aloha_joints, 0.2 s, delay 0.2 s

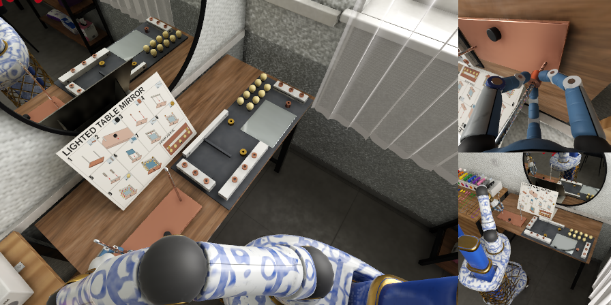R joints -27 43 5 92 -39 59 8, 535 139 80, 15 -48 -87, 70 67 -25, 19, tips 0 -16 146, 15 7 145, -18 8 147. Torso joints 469. Base. Camera 198 124 905, 20 -47 -86, -92 -40 0
[-0.471, 0.749, 0.089, 1.613, -0.676, 1.038, 0.140, 0.13, 0.000, -0.016, 0.146, 0.015, 0.007, 0.145, -0.018, 0.008, 0.147, 0.469, 0.000, 0.000, 0.000]

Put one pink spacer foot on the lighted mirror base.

[-0.484, 0.817, 0.071, 1.617, -0.700, 0.973, 0.187, 0.03, 0.000, -0.009, 0.142, 0.008, 0.004, 0.142, -0.008, 0.003, 0.142, 0.469, 0.000, 0.000, 0.000]
